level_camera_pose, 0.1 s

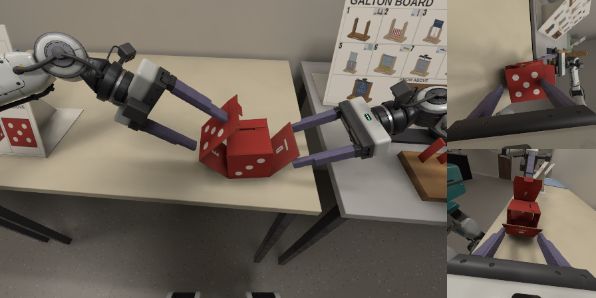R 163 366 300, -90 44 0, 0 0 100, 89. L -39 318 300, 78 62 0, 62 -78 0, 103. Base. Head 0 52. Camera 433, 0 78 62, 100 0 0
R541591325410544500500500600089 L490579325578562500562422500103 B500500500 E500500

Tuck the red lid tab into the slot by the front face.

R539590325410544500500500600089 L495579325567574500574433500100
